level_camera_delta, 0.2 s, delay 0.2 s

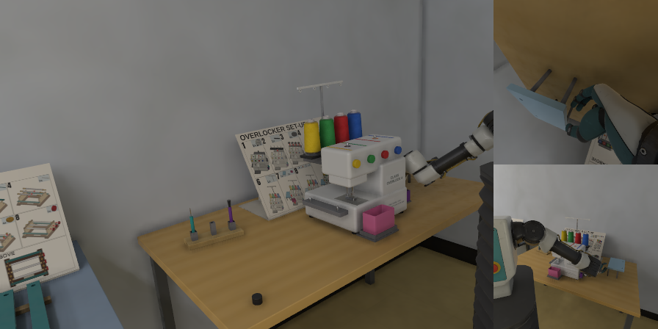R 574 466 1519, -8 -12 99, -2 99 12, 34, tips 15 22 125, 24 72 126, 6 72 125, -10 41 66, -21 39 60. Base. Camera 1277, -3 25 97, 99 10 0

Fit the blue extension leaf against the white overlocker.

R496501510498501499500t500500500m500500500r500500500l500500500 B500500500
